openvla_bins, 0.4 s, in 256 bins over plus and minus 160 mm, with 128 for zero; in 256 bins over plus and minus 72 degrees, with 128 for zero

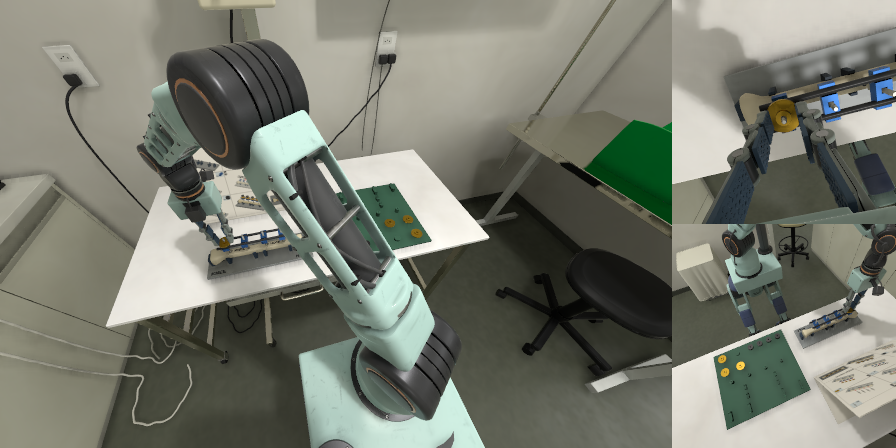R -338 40 663, 1 64 77, 97 -20 15, 29. Base. Camera 1421, 0 -64 -76

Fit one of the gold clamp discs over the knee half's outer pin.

135 108 107 128 128 128 53 128 128 128
